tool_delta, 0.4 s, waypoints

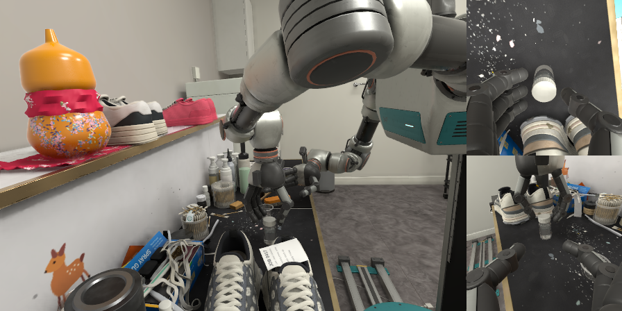R 158 283 716, -59 17 -79, -80 0 60, 47, tips 0 -34 145, 23 102 129, 0 31 146, -23 102 129. L 68 298 596, 0 100 0, 79 0 -61, 42, tips 0 31 145, 23 -29 147, 0 -29 147, -23 -29 146. Camera 373, -2 22 98, 100 8 0

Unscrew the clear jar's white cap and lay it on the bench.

R500500505500500500501t500500500i500500500m500500500r500500500 L494498502500500541501t500500500i500500500m500499500r500499500
